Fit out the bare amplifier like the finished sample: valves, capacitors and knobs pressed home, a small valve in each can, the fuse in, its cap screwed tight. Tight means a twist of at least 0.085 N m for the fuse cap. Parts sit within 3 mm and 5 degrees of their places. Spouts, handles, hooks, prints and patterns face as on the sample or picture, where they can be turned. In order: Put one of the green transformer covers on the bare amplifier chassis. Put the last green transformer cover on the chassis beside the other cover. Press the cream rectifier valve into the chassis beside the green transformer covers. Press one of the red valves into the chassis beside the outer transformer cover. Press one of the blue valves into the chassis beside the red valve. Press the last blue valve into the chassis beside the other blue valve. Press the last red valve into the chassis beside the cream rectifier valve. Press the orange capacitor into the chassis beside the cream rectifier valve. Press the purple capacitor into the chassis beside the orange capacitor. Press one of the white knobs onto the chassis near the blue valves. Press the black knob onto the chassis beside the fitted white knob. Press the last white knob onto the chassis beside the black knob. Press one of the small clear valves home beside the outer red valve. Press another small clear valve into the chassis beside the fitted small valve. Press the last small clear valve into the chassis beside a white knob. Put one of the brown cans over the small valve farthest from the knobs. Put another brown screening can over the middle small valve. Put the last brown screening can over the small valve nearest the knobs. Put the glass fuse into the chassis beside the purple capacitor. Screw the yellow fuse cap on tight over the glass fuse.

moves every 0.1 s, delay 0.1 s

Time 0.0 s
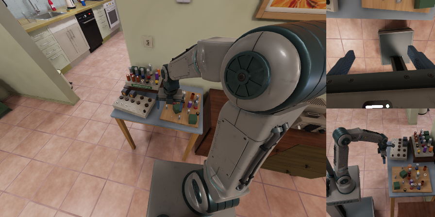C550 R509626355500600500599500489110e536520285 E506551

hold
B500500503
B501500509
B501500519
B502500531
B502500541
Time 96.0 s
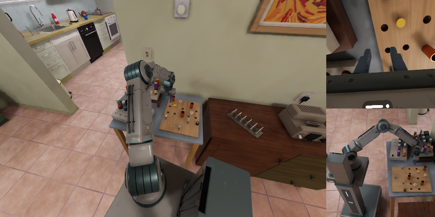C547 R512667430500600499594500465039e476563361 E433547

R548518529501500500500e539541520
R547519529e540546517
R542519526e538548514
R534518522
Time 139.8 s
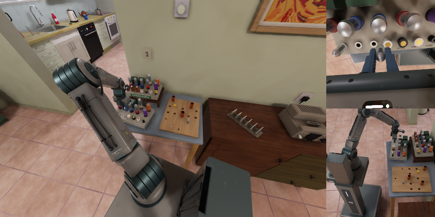C547 R428662401500600499594500465018e436549331 E433547

R463516509
R479517506
R491514503
R499508501
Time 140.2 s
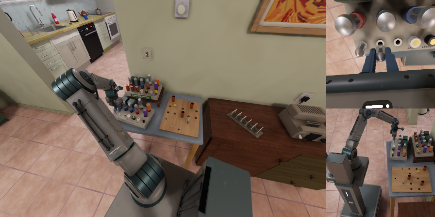C547 R415668404500600499594500465018e428558333 E433547

hold
hold
hold
R500502500
R501505500
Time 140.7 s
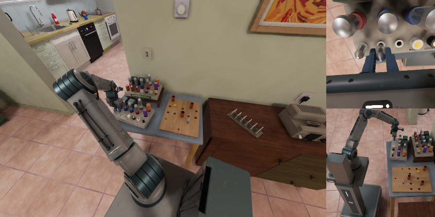C547 R414669404500600500594500465018e427559334 E433547

R501508500
R501508500
R500507500
R500507499
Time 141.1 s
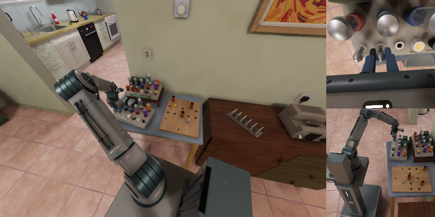C546 R415672404500600500594500465018e427560335 E433547

R500509500
R500509500
R500510500
R500509500
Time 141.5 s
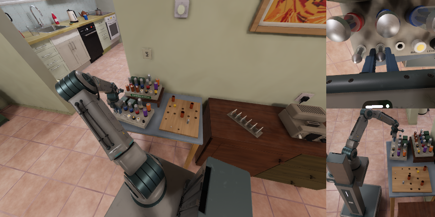C546 R414673405500600500594500465018e427561336 E433547

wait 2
R500507500
R500504500
R500502500
R500499500
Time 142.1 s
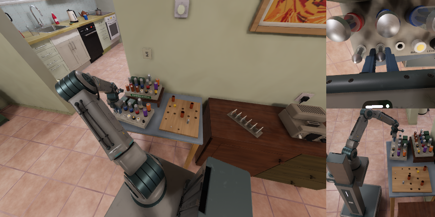C546 R415673404500600500594500465018e427561335 E433547

hold
R500498500
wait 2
R500498500500500500510
R500498500500500500508
hold
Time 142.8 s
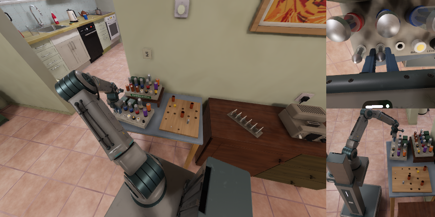C547 R415673404500600499594500465020e427561335 E433547

hold
R500497500
R500489500
R501477500
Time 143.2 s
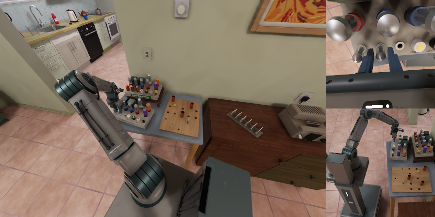C547 R415672404500600499594500465026e427561335 E433547

R502465500
R511460499
R525463497
R539474495
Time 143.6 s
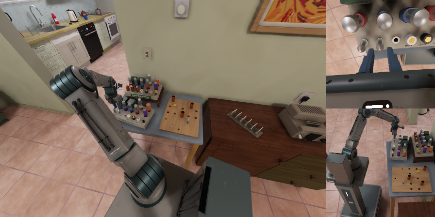C547 R416659404500600500594500465026e430554331 E433547

R550484494
R556492494
R558497493
R558501493500500500506
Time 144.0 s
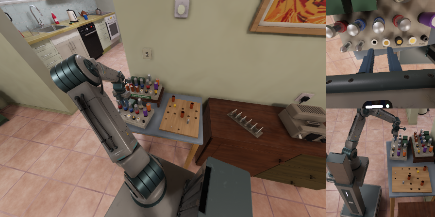C547 R435652402500600500594500465026e440544329 E433547

R558503493
R558503493
R558503493
R558503493e521496507
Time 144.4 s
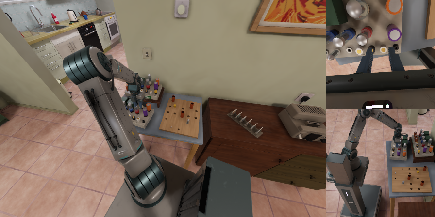C547 R459652399499600500594501465032e451539330 E433547

R559503493
R558503493
R558503494
R558503493
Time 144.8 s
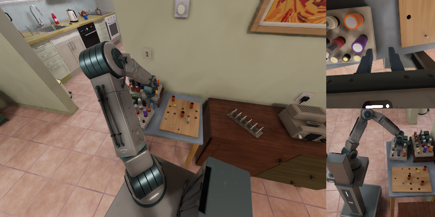C547 R483653396499600500594500465032e461538333 E433547

R558503493
R558503493
R558503494
R558505493
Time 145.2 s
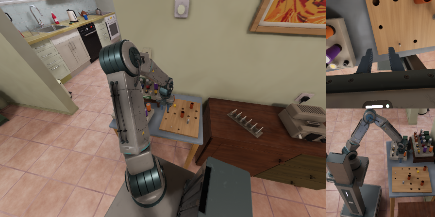C547 R507655393499600500594501465032e472538337 E433547

R558507493
R557512493
R555518494
R548526494
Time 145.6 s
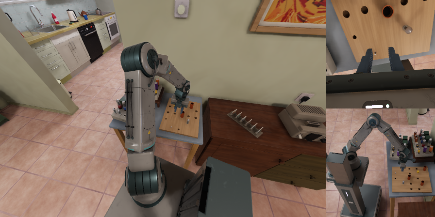C546 R531658391499600500594501465032e485541343 E433547

R538533495
R526538497
R513540498
R505535499
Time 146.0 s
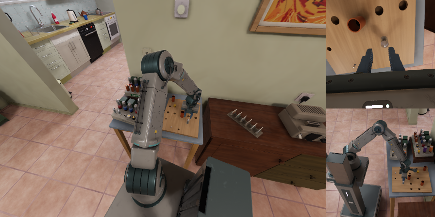C547 R547671389499600500594501465032e498550350 E433547

R501525500
R500514500
hold
hold
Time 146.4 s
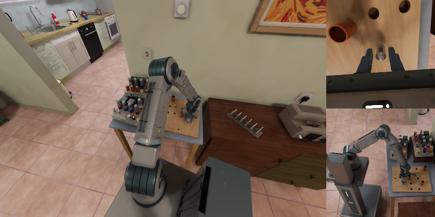C547 R549682388499600500594500465032e502557355 E433547

hold
hold
R500500500500500500468
hold
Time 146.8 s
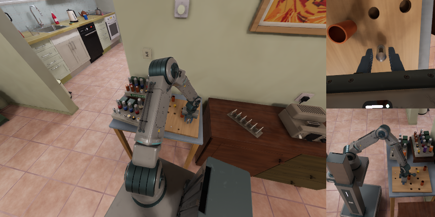C547 R548682388500600500594500465029e502557355 E433547

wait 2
R500498500
R499492500
R497483500
R491470501e482483490
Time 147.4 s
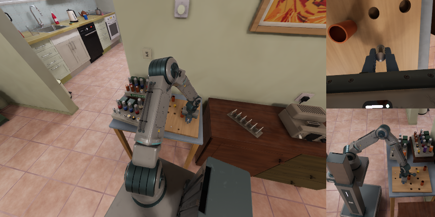C547 R548681388499600500594500465018e502556354 E433547

R484460502
R472458503
R462462503
R453470505
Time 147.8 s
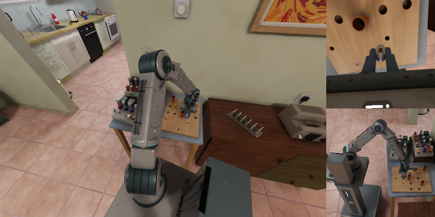C547 R542667389500600500594500465018e493547348 E433547

R448476506
R444483506
R443487505
R442492505
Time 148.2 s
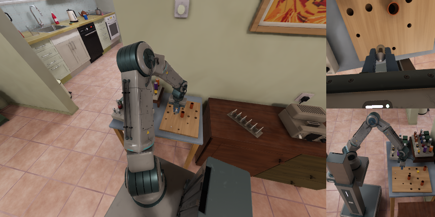C547 R521656391500600500594500465018e479539340 E433547

R441495506
R441497506
R441497506
R441497505
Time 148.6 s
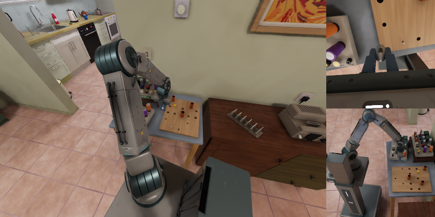C547 R497653394500600500594500465018e467537334 E433547

R441497505
R441497506
R441497506
R441498506e472508493
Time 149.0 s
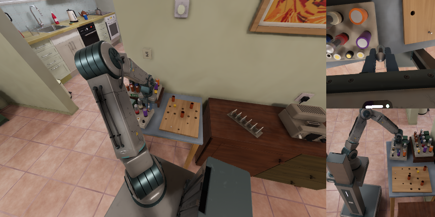C546 R473652396500600500594500465018e457537330 E433547

R442499506
R442503505
R442507505
R444515505
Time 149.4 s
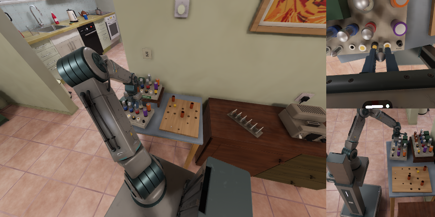C547 R449652398500600500594500465018e445540328 E433547

R449522505
R462529504500500500500
R475532503
R488527502
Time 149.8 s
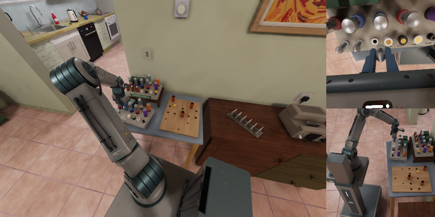C547 R428660400500600499594499465018e435549330 E433547

R496519501
R500509500
hold
hold
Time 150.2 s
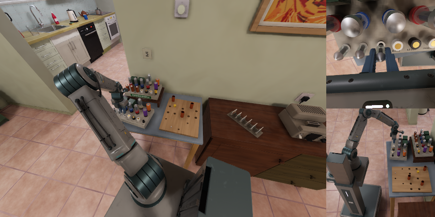C547 R425669400500600499594500465018e432554333 E433547

hold
R501502500
R501505499
R501508499
R500509500
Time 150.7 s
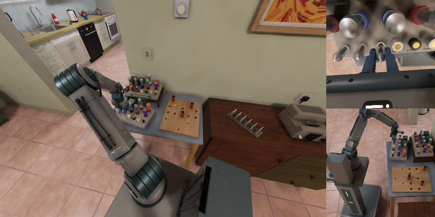C547 R425670400500600500594500465018e432554333 E433547

R500507500
R500507500
R500509500
R500510500
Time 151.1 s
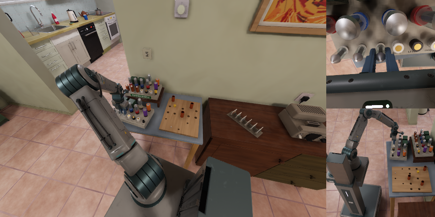C546 R425672401500600500594500465018e431555334 E433547

R500511500
R500512500
hold
hold
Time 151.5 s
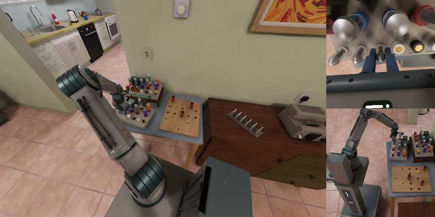C546 R425673401500600500594500465018e431556335 E433547

R500507500
R500504500
R500502500
R500499500
hold
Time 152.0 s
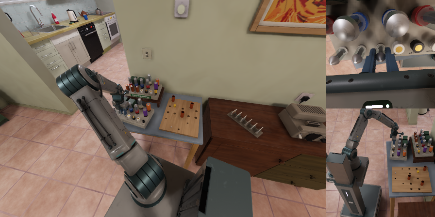C546 R425673400500600500594500465018e431556335 E433547

hold
R500499500500500500510
R500499500500500500508
hold
hold
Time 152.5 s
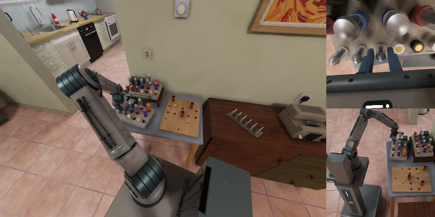C547 R425673400500600500594500465026e431556334 E433547

R500499500
R500493500
R500485500
R501471500
R503461499
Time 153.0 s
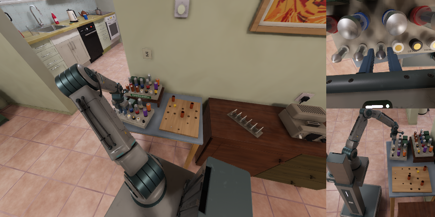C547 R425670400500600500594500465026e432554333 E433547

R510459500
R521464501
R534474502
R546483502e519486499
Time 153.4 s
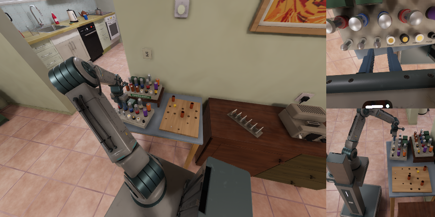C546 R429654401500600500594500465026e437546328 E433547

R552493503
R554500503
R555506503
R555509502500500500514
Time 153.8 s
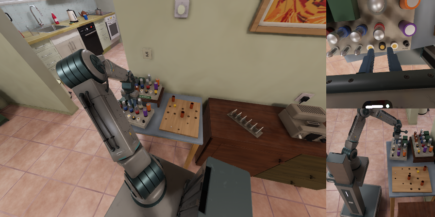C547 R449650402500600500594500465026e446541329 E433547

R554511503
R554511502
R555511503
R555511502
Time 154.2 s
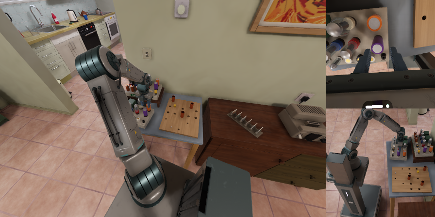C547 R472654403500600500594500465040e455541335 E433547

R554512502
R554512502
R554511503
R555511503
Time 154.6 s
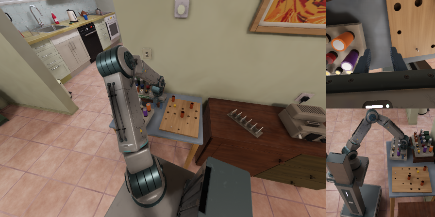C547 R494659404500600500594500465040e466544342 E433547

R554511503
R554511502
R554511503
R553512502e528517515
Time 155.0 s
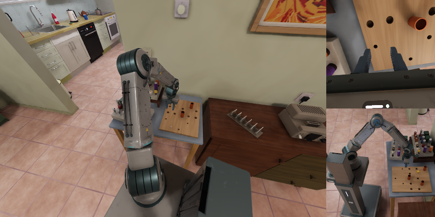C547 R517664405499600500594500465040e478548349 E433547

R547513502
R537514501
R524513501
R513510501
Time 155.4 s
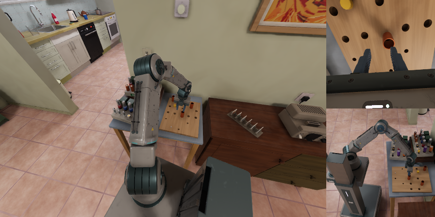C547 R536669406499600499594500465040e489555355 E433547

R504506501
hold
hold
hold
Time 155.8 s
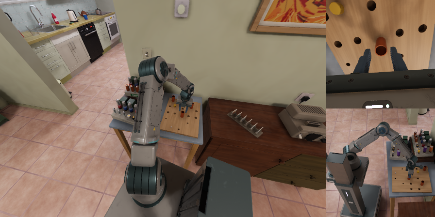C547 R539672406500600500594500465040e492557357 E433547

hold
R500507499
R500514498
R500518498
R500515500
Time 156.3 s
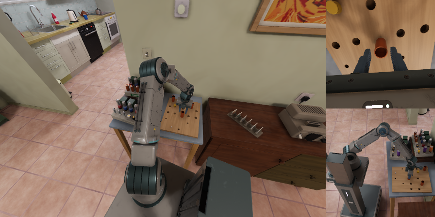C547 R539675405500600500594500465040e492559358 E433547

R500508500
hold
hold
R500500500501500499460
hold
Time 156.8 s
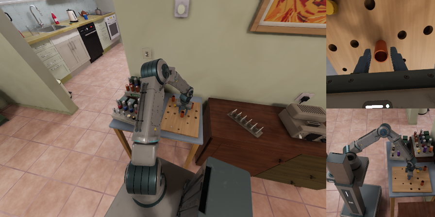C547 R539678405500600500594500465040e493561359 E433547

R500500500500500500500
hold
R500499499
R499492499
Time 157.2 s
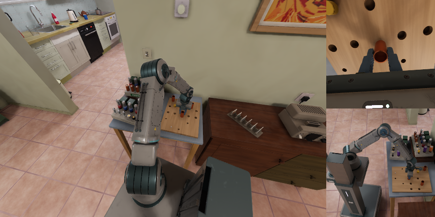C547 R539678406500600500594500465027e493561359 E433547

R497483500
R488470501
R477461501
R464460500
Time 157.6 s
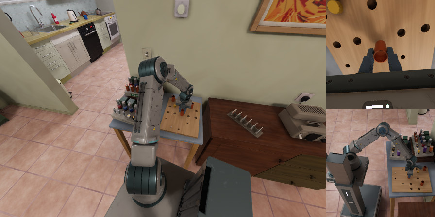C547 R537672406500600500594500465027e491557356 E433547

R455465501
R448473501
R445478502
R443483501499500501500
